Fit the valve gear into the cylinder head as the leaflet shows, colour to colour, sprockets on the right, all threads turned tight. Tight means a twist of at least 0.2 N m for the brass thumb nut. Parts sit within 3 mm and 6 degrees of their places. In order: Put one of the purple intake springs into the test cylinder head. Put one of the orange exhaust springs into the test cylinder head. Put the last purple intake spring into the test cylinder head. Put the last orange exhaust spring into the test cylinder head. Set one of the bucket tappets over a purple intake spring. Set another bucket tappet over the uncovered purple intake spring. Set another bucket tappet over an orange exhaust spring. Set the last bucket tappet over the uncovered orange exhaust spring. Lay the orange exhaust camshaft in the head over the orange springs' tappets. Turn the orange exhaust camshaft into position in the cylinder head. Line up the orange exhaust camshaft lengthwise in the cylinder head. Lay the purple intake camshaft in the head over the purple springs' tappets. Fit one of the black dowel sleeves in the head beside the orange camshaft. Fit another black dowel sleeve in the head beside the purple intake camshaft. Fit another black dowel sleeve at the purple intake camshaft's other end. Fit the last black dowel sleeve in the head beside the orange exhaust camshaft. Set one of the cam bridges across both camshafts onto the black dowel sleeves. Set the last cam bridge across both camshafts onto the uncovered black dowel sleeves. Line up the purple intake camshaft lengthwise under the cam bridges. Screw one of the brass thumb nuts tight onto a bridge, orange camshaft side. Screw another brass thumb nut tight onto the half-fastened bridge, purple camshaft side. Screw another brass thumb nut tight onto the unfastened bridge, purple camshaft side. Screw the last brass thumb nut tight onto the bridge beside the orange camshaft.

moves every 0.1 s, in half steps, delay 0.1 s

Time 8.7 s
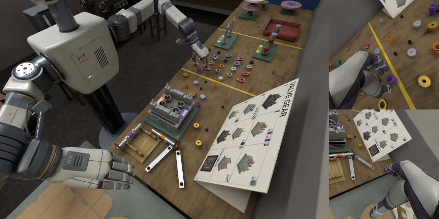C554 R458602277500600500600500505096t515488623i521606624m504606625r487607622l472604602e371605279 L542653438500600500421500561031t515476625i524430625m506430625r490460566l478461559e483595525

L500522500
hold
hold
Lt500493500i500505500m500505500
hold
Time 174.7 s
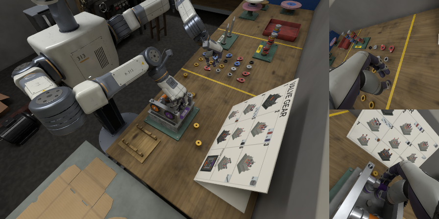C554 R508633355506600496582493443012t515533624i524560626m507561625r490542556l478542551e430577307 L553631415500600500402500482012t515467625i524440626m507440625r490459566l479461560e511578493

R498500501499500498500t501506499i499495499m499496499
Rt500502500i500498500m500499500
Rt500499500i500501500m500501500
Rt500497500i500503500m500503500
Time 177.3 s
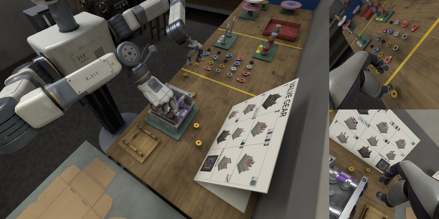C554 R493615332505600496582494443024t515527624i523566626m507567625r491540566l479539559e407570292 L531635426501600499420500440035t515478625i524428626m507428625r490459566l479461560e511579493

R441502406e405520460 L462566518501464502500
R442506408502500504500e406522466 L475562512500474500500
R442512408e409526473 L486544507500486500500
R444520407502500504500e409530478 L495522503
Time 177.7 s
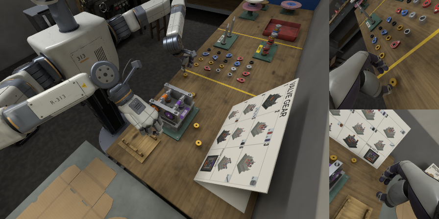C554 R481615313503600498582496443024t515527624i523566626m507567625r491540566l479539559e388574284 L523648430501600500437500422035t515478625i524428626m507428625r490459566l479461560e513582489

R445528411e413536482
R446538413502500504500e419534488
R447544414
R448548416502500504500
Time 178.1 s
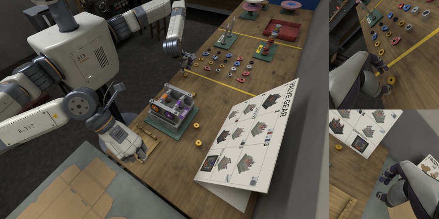C554 R469621294501600499582498443024t515527624i523566626m507567625r491540566l479539559e370580280 L523651430501600500439500421035t515478625i524428626m507428625r490459566l479461560e514583488

R452544425
R462534441
R476522460500500500500
R489510481
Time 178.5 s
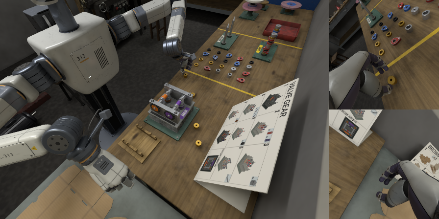C554 R460630279500600500582500443024t515527624i523566626m507567625r491540566l479539559e357587280 L522651430500600500439500421035t515478625i524428626m507428625r490459566l479461560e514583489

hold
hold
hold
L500518500
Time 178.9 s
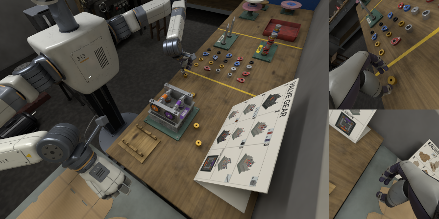C554 R458631277500600500582500443024t515527624i523566626m507567625r491540566l479539559e355588280 L523651430500600500439500421035t515478625i524428626m507428625r490459566l479461560e514583488

L501534502
L501542502
L500536500
L500520500
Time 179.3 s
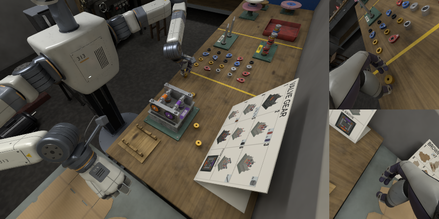C554 R458631277500600500582500443024t515527624i523566626m507567625r491540566l479539559e355588280 L523657430500600500439500421035t515478625i524428626m507428625r490459566l479461560e514585488

L500506500
hold
Lt500494500i500506500m500505500
hold
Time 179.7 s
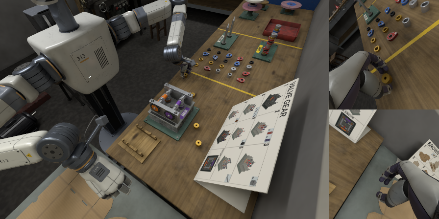C554 R458631277500600500582500443024t515527624i523566626m507567625r491540566l479539559e355588280 L523659430500600500439500421035t515478625i524428626m507428625r490459566l479461560e515586487

Lt500494500i500506500m500505500
Lt500495500i500506500m500505500
Lt500495500i500506500m500505500
Lt500495500i500506500m500505500
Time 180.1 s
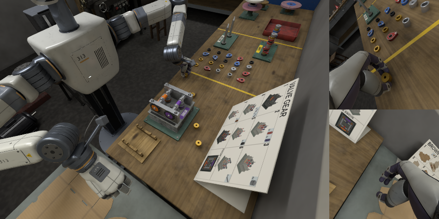C554 R458631277500600500582500443024t515527624i523566626m507567625r491540566l479539559e355588280 L523659430500600500439500421021t515471625i524436626m507435625r490459566l479461560e515586487

Lt501500500i500501500m500503500
Lt501494498i499503499m500502499
Lt502489497i499505498m499503498r500500498l500500498
Lt501485496i499507498m499504498r500500497
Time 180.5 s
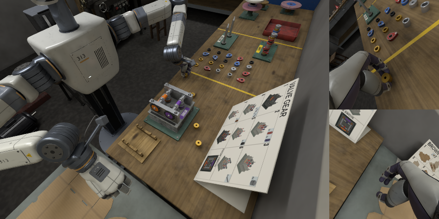C554 R458631277500600500582500443024t515527624i523566626m507567625r491540566l479539559e355588280 L523659430500600500439500421019t515471625i524437626m507437626r490459566l479461560e515586487

L499496498l501500497
L496474493i498507498m500505498r500500497
L492448484i498508498r500500497l501500497
L484424472e502462481
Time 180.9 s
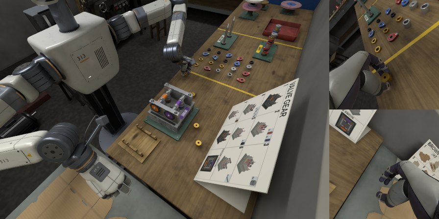C554 R458631277500600500582500443024t515527624i523566626m507567625r491540566l479539559e355588280 L522656429500600500439500421017t514470625i524437626m506437625r491459562l480461556e515585487

L479410461r499500497l500500498e503448465
L476404456l500500498e498426454
L475402454r500499497l500500498e488406452
L474404451e476390447
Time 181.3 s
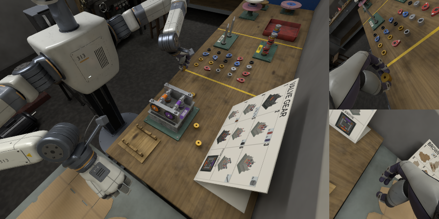C554 R458631277500600500582500443024t515527624i523566626m507567625r491540566l479539559e355588280 L518638421501600500439500421017t514470625i524438626m506437625r490460559l479461554e515575481

L470412443r500499498l500499499e468390438
L462428432e463398425
L456448419e465414410
L453470409r499499499l500499499e464428395
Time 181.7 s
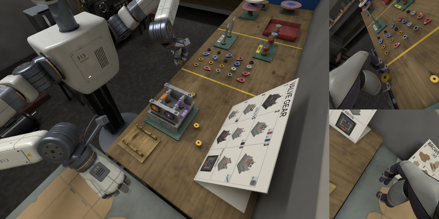C554 R458631277500600500582500443024t515527624i523566626m507567625r491540566l479539559e355588280 L511621409501600500439500421017t514470625i524438626m506437625r490458557l479460552e509553468

L452488406e464444389
L449498405e468466389
L451502408e465476397
L461508425e461478415
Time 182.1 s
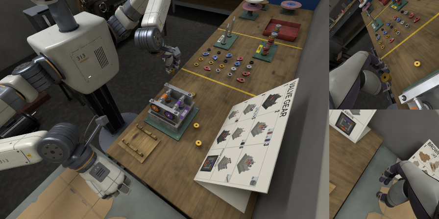C554 R458631277500600500582500443024t515527624i523566626m507567625r491540566l479539559e355588280 L501619390501600500439501420017t514470625i524438626m506437625r490458556l478459551e502541446

L473512449e471486441
L486510476e489498472
Le498502492
hold
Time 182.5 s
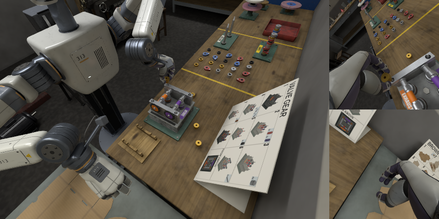C554 R458631277500600500582500443024t515527624i523566626m507567625r491540566l479539559e355588280 L496620380501600500439501421017t514470625i524438626m506437625r489458556l478459551e496538432

hold
hold
hold
L499502498
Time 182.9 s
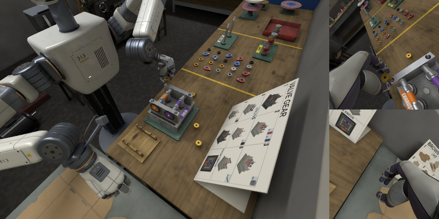C554 R458631277500600500582500443024t515527624i523566626m507567625r491540566l479539559e355588280 L496621380500600500439500421017t514470625i524438626m506437625r489458556l478459551e496538432

L501506497
L501514497
L500518500
L500514500
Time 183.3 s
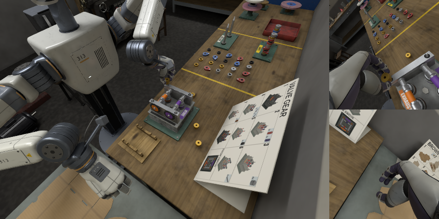C554 R458631277500600500582500443024t515527624i523566626m507567625r491540566l479539559e355588280 L496622380500600500439500421017t514470625i524438626m506437625r489458556l478459551e496539431

hold
hold
L500500500500528500500
L500500500500558500500
